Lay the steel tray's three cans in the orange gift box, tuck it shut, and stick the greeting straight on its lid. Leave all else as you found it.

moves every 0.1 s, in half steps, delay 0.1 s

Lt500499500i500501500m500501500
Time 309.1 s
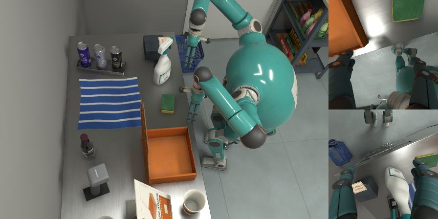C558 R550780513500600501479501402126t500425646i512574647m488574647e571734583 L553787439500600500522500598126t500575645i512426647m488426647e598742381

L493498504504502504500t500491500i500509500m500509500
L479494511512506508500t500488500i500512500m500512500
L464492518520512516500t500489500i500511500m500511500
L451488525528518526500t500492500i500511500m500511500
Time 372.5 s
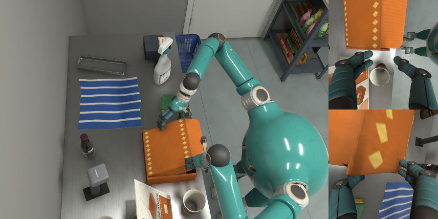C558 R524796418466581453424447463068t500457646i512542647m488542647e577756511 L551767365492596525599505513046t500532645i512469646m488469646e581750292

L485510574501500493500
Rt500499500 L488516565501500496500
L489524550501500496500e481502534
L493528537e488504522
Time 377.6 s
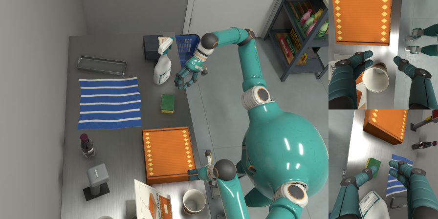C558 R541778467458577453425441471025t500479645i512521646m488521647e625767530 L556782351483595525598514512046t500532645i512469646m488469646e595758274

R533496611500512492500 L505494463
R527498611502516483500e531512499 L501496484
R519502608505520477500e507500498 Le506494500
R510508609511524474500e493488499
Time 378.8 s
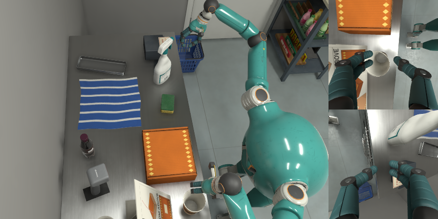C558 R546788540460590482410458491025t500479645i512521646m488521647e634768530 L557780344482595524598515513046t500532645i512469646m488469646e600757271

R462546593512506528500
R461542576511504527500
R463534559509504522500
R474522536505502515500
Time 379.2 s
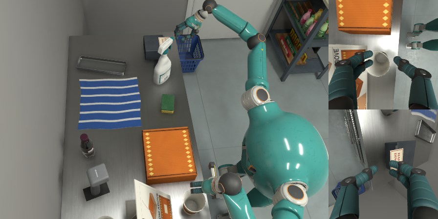C558 R538797559443582490419442490025t500479645i512521646m488521647e634772531 L557780344482595524598515513046t500532645i512469646m488469646e600757271

R488510516
hold
R499500499501502501500
hold
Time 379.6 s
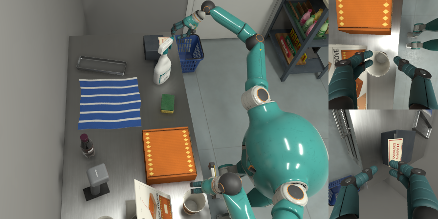C558 R535799562439579491422439489025t500479645i512521646m488521647e633772531 L557780344482595524598515513046t500532645i512469646m488469646e600757271

hold
R492502500
R483508498
R470512497
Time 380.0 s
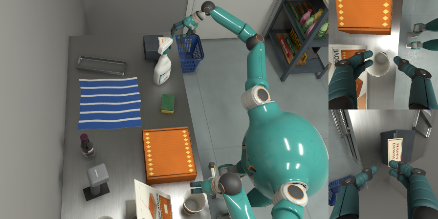C558 R534800562439579492422438490025t500479645i512521646m488521647e632772531 L557780344482595524598515513046t500532645i512469646m488469646e600757271

R462516497
R460514495
R463510495
R467504497
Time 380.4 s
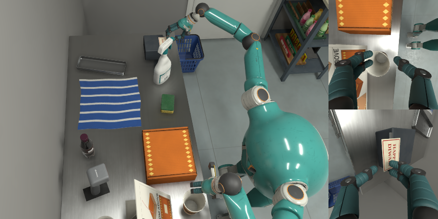C558 R526803561439579492422439490025t500479645i512521646m488521647e626770531 L557780344482595524598515513046t500532645i512469646m488469646e600757271

R472502495
R482502496
hold
R497500500
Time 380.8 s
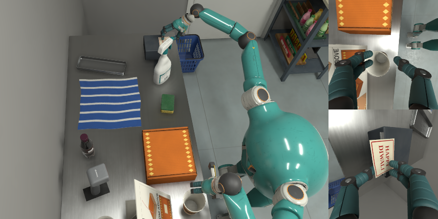C558 R521803561439579492422439490025t500479645i512521646m488521647e622769531 L557780344482595524598515513046t500532645i512469646m488469646e600757271

hold
R500500500500498500500
hold
hold
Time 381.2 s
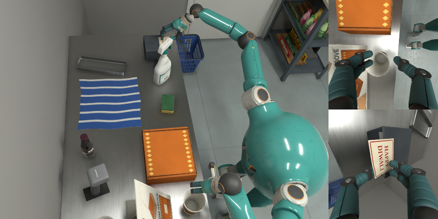C558 R521803561439579491422439489025t500479645i512521646m488521647e622769531 L557780344482595524598515513046t500532645i512469646m488469646e600757271

Rt500503500i500497500m500496500
R499502501t500504500i500496500m500495500
R501500501500498500500i500496500m500495500
R504498501t500504500i500496500m500495500
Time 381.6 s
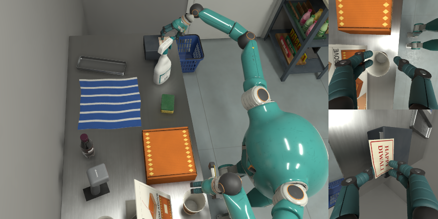C558 R521804561439579491422439489019t500481645i512518646m488518647e622769531 L557780344482595524598515513046t500532645i512469646m488469646e600757271

R504496501t500504500i500496500m500495500
R506496500i500496500m500495500
R507496501t500504501i500496501m500495500
R507496501t500504501i500496501m500495500
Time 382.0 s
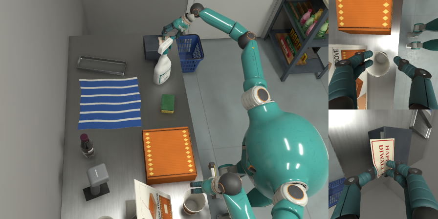C558 R522803561439579491422438488010t500485645i512514646m488512647e623769531 L557780344482595524598515513046t500532645i512469646m488469646e600757271

R507496501t500504500i500495500m500495500
R507496501t500506500i500494500m500494500
R504496501501500499500t500506500i500494500
R503496500503500497500t500503500i500497500m500499500
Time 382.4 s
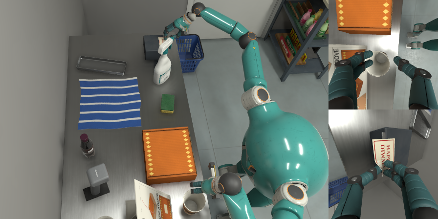C558 R524802561439579491422439488000t500491646i512508647m488507647e623770531 L557780344482595524598515513046t500532645i512469646m488469646e600757271

R500492497510500490500t500510495i500492496m500491496
R497488494518502487500t500520487i500484491m500482490
R494484489525502491500t500527481i500479487m500476485e497498500
R494478486532502498500t500526482
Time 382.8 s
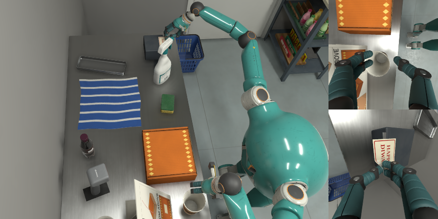C558 R523801561445584500418446483000t500493645i512505646m488506647e622768531 L557780344482595524598515513046t500532645i512469646m488469646e600757271

R494466483530500503500t500527483i500480489m500476487
R492456479520500505500
R491452483501500501500
R494444489484500499500
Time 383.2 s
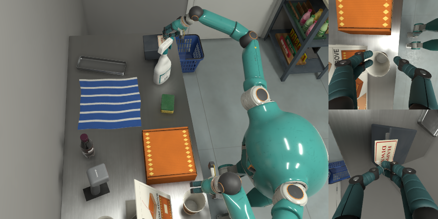C558 R521795558445582515418449473000t500494645i512505646m488505647e623767530 L557780344482595524598515513046t500532645i512469646m488469646e600757271

R497462492483500498500
R496486496490500499500
R494502500
hold
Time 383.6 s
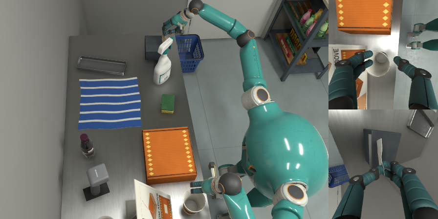C558 R520788556445583507418448478000t500494644i512505646m488505647e619766530 L557780344482595524598515513046t500532645i512469646m488469646e600757271

hold
hold
R514494491499500499500
R530486476497498497500
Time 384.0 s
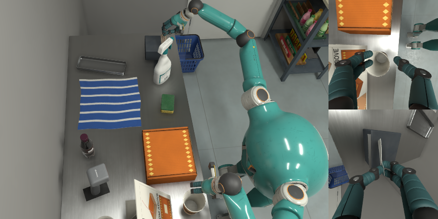C558 R520788556445583507417448478000t500494644i512505646m488505647e619766530 L557780344482595524598515513046t500532645i512469646m488469646e600757271

R554476457497498497500
R570468440497498494500
R577466427497496494500e551518501
R573468414497496494500e544518500
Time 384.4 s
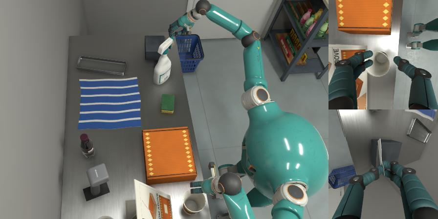C558 R533783545448585505416450478000t500494644i512505646m488505647e630768530 L557780344482595524598515513046t500532645i512469646m488469646e600757271

R565472405497496494500e534512499
R556476397497496494500t500526484m500476486e524506498
R545482388496496496500e510502498
R535488384e499496499
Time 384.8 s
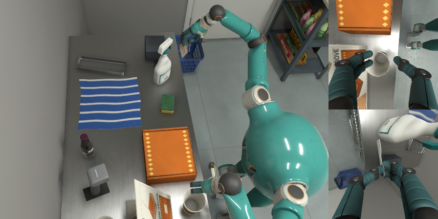C558 R547777524450587503416452477000t500494644i512505646m488505647e636770530 L557780344482595524598515513046t500532645i512469646m488469646e600757271

R528492380498498496500e483490500
R520494376498496496500e466484501
R512498374e450478500
R505500373e435474499
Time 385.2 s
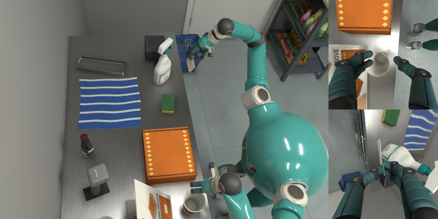C558 R552775498452587502415453475000t500494644i512505646m488505647e630767530 L557780344482595524598515513046t500532645i512469646m488469646e600757271

R499502376499498499500
R494504379
R489506380499496499500
R487506383500496500500
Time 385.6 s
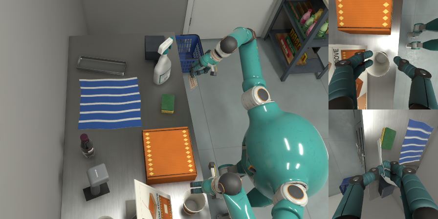C558 R552776471452588501415454475000t500494644i512505646m488505647e609759527 L557780344482595524598515513046t500532645i512469646m488469646e600757271

R483506384
R480508387500500503500e382462435
R474508390
R471506390499498504500m500475485
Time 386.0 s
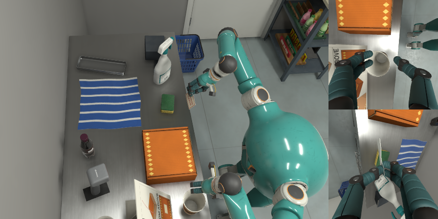C558 R548777446451587502416453473000t500494644i512505646m488505647e583751513 L557780344482595524598515513046t500532645i512469646m488469646e600757271

R467508389499498504500
R461510389497500506500
R454510391495500509500e434486407
R449510394492500512500e447492414
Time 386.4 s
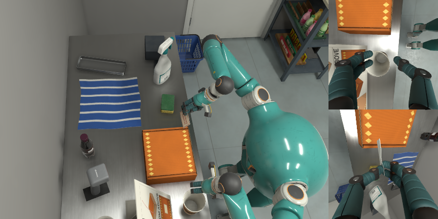C558 R540779422448585501418450474000t500494644i512505646m488505646e564747491 L557780344482595524598515513046t500532645i512469646m488469646e600757271

R443518403482502516500e457508435
R444532414474502516500
R457546438473502508500
R473556461479502496500
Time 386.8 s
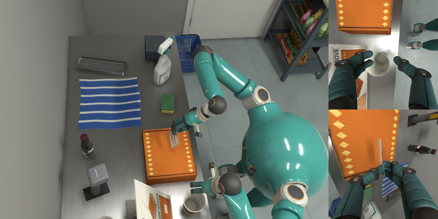C558 R528785401440579490423439483000t500494644i512505646m488505646e556751480 L557780344482595524598515513046t500532645i512469646m488469646e600757271

R488552481489502479500
R500544494499502466500
R503534500505500460500
R501528501506498459500
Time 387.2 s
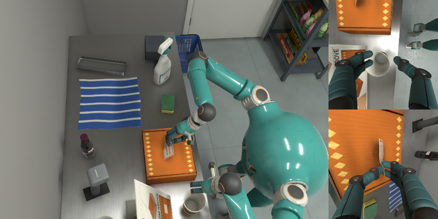C558 R527796397455588487412453488000t500493645i512505646m488504646e553757478 L557780344482595524598515513046t500532645i512469646m488469646e600757271

R501516501505500463500
R501512501503500470500e494504486
R501506501501500482500
R500502500501500493500
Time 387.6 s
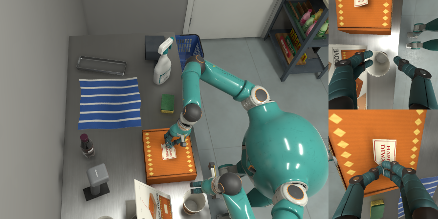C558 R528799398479597490404477486000t500494645i512505646m488504646e551758476 L557780344482595524598515513046t500532645i512469646m488469646e600757271

hold
hold
R500500500500500500500
hold
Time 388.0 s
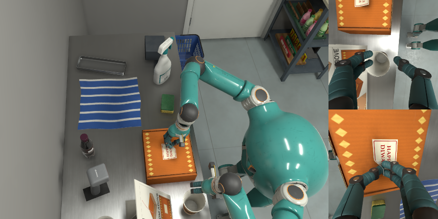C558 R528800398480598491403479486000t500494645i512505646m488504646e551758475 L557780344482595524598515513046t500532645i512469646m488469646e600757271

hold
R497500500500496500500
R494498500500492497500
R494500500501494490500
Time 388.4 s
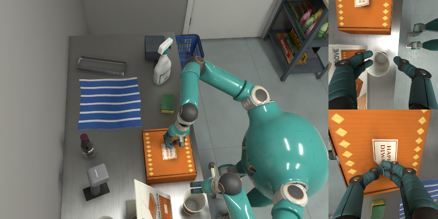C558 R527800398481598490403479484000t500494645i512505646m488504646e551759475 L557780344482595524598515513046t500532645i512469646m488469646e600757271

R494502500504496482500
R494504500505496474500
R493506499505498474500
R496506499504500482500
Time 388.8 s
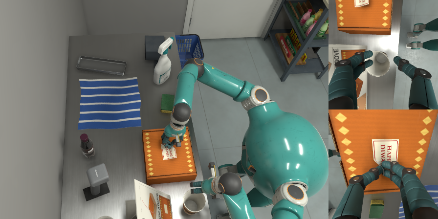C558 R527800398496600492402495481000t500494645i512505646m488504646e549760471 L557780344482595524598515513046t500532645i512469646m488469646e600757271

R499504499501500490500
R500500500501500496500
hold
hold
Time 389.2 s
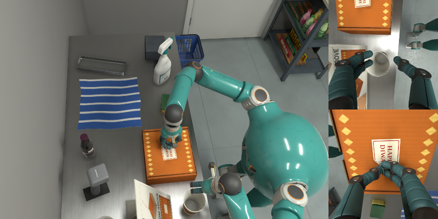C558 R526800397503600494402502481000t500494645i512505646m488504646e549761469 L557780344482595524598515513046t500532645i512469646m488469646e600757271

hold
R500502500501502499500t500514493i500489495m500487494
R500502500503502497500t500501500i500499500m500499500
R501502499505504494500t500499500i500501500m500501500
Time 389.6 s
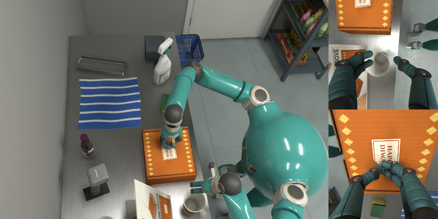C558 R526801398504600495402503482000t500493645i512505646m488505646e548761469 L557780344482595524598515513046t500532645i512469646m488469646e600757271

R503502497508504494500t500497500i500503500m500503500
R504504498508504494500t500496499i500504499m500503499
R504504498505504494500t500493500i500507500m500508500
R501504499504502496500t500492500m500509500
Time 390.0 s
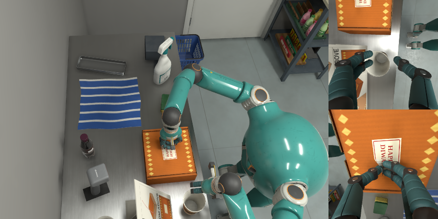C558 R527801398508600500401508485001t500489645i512509646m488507646e548761465 L557780344482595524598515513046t500532645i512469646m488469646e600757271

R501502499503502497500t500493501m500510501
Rt500494500i500504501m500510502
Ri500505501m500510502
Ri500505502m500510503
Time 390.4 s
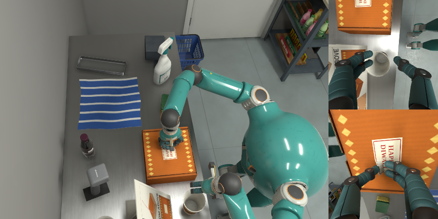C558 R527802397510599502401510486011t500483645i512511645m488511644e548761464 L557780344482595524598515513046t500532645i512469646m488469646e600757271

R501500499t500498500i500504502m500508503
Rt500505498i500498500m500501501
R501504499t500511496i500494498m500495499
Rt500515494i500490496m500491498
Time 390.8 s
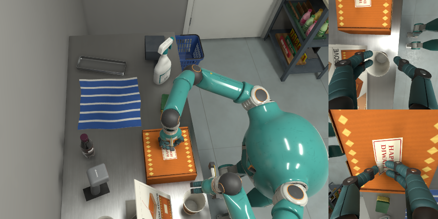C558 R527801397510600502401510486010t500485644i512511646m488513645e548761464 L557780344482595524598515513046t500532645i512469646m488469646e600757271

Rt500510496i500493497m500493498
R499502501t500504499i500496499m500497500
Rt500500501i500498500m500500501
Rt500498502i500500501m500502502
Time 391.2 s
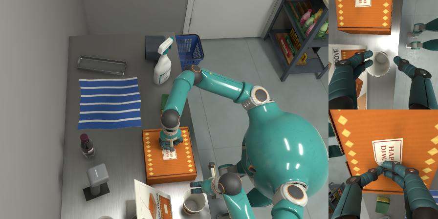C558 R527802397510599501401510486000t500493642i512507644m488508644e548761464 L557780344482595524598515513046t500532645i512469646m488469646e600757271

Rt500496502i500501501m500503502
R499506501t500496502i500502501m500504502
Rt500496502i500502501
Rt500496502i500503501
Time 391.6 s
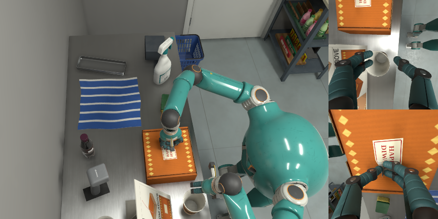C558 R527802397510599501401510486001t500490643i512508645m488509645e548761464 L557780344482595524598515513046t500532645i512469646m488469646e600757271

Rm500504501
hold
hold
R500506500501500499500t500499500i500504501m500505501
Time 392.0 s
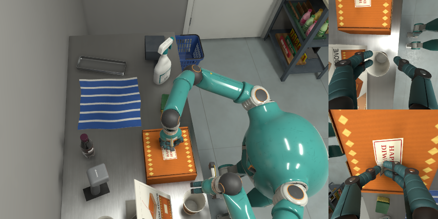C558 R527802397510599501401510486005t500486645i512508645m488509645e548761464 L557780344482595524598515513046t500532645i512469646m488469646e600757271

R500504500501500496500t500496501i500508502m500508502
R501504501501500496500t500493501i500511502m500510502e501494499
R503502500501500496500t500492500i500512502m500511502e503488497
R504500501501500493500t500492500i500514503m500512503e504486498
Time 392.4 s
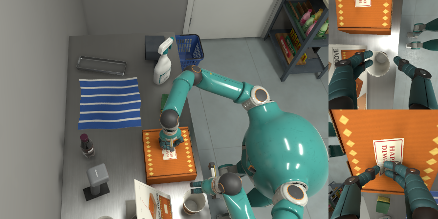C558 R528802397512599502402512486009t500484645i512510644m488511644e548760464 L557780344482595524598515513046t500532645i512469646m488469646e600757271

R504498501t500492500i500515503m500513503e503488497
R501500501501500496500t500498500i500513503m500512503e501496499
R500502500501500496500i500511502m500510503e500500497
Ri500509502
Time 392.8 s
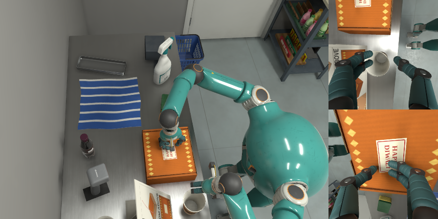C558 R529801397516599503402516486026t500477645i512520646m488520646e548758463 L557780344482595524598515513046t500532645i512469646m488469646e600757271

R497504500m500507502
R494502497i500506502
R490498496
R481500488i500504501
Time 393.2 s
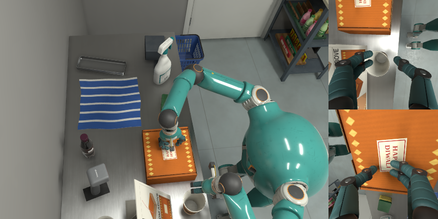C558 R528800397517599503402517486030t500477645i512525647m488524647e548758462 L557780344482595524598515513046t500532645i512469646m488469646e600757271

R475502482i500502501m500502501
R481508488i500500501m500501501
R493512496i500499500m500500501
R497512500m500500501
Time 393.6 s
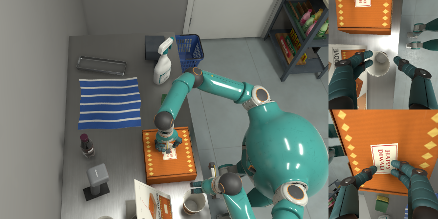C558 R525800395517599503402517486029t500477645i512524647m488523647e548758458 L557780344482595524598515513046t500532645i512469646m488469646e600757271

Ri500500501m500501500
Rm500501500
Ri500500501
R503504494500500497500m500501501
R504500487i500500501
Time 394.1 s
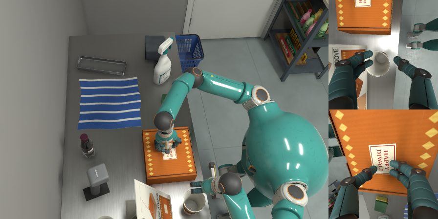C558 R524800394516599503402516486027t500477645i512522647m488522647e548758458 L557780344482595524598515513046t500532645i512469646m488469646e600757271

R506500473
R506502462
R503506473
R501510490i500500499m500500499
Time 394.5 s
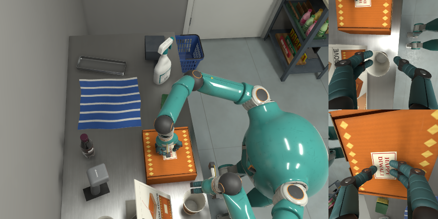C558 R526800388517598503402517486027t500477645i512521647m488522647e547758453 L557780344482595524598515513046t500532645i512469646m488469646e600757271

R500512500
Rm500501500
R501508499
Ri500502501
